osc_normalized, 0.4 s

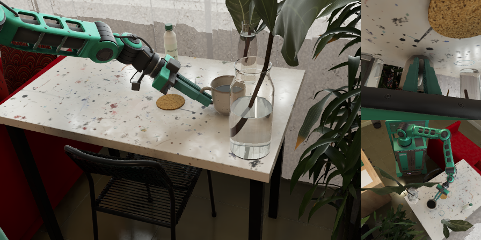R 996 166 36, 52 -59 -61, 75 66 0, 11. Camera 311 -582 674, 50 65 -57, 75 -65 -8

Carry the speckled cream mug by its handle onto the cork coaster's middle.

[0.001, 0.002, 0.022, 0.000, 0.000, 0.000, 1.00]
